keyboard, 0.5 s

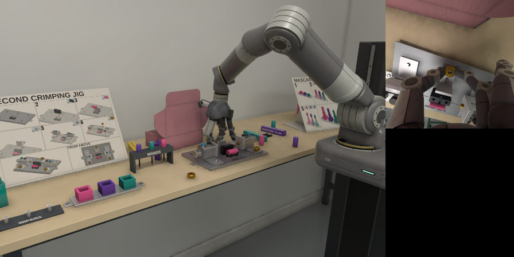R 93 388 1213, -10 99 7, 63 1 78, 20, tips 0 -22 175, 30 111 168, 0 21 177, -30 106 172. Base. Camera 1283, 0 27 96, 100 0 0

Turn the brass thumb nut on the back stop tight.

> d1 s1 e16 x16 index 0 -3 2 middle 0 -1 0
